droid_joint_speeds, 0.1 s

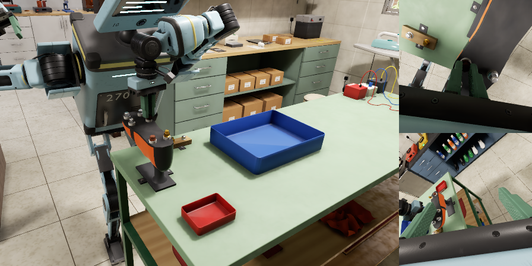R joints 150 114 -28 137 -53 99 59, 201 -403 1182, 86 8 -51, -16 -90 -40, 110. L joints 157 6 -103 99 -57 77 100, 404 -45 977, -1 0 -100, 24 -97 0, 13. Torso joints 323. Base. Camera 1220 -382 1354, -75 49 -45, 53 85 4

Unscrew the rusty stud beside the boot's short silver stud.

[0.00, 0.00, 0.01, 0.00, 0.00, 0.00, 0.00, 0.00, 0.26, -0.06, -0.26, -0.02, 0.27, -0.21, 1.78, 1.00, 0.000, 0.000, 0.000, 0.00]
